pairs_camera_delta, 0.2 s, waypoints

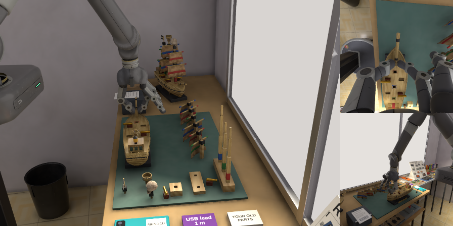R -130 -18 1287, 6 87 48, 99 -10 5, 3, tips 0 -15 175, 30 95 176, 0 11 178, -30 101 174. Base. Camera 668, -3 -90 -43

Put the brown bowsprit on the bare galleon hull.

position x=+0 y=+10 z=+4 grip=-3 thumb thumb_x=+0 thumb_y=+19 thumb_z=-8 index index_x=+0 index_y=+0 index_z=+0 middle middle_x=+0 middle_y=-30 middle_z=-17 ring ring_x=+0 ring_y=+0 ring_z=+0
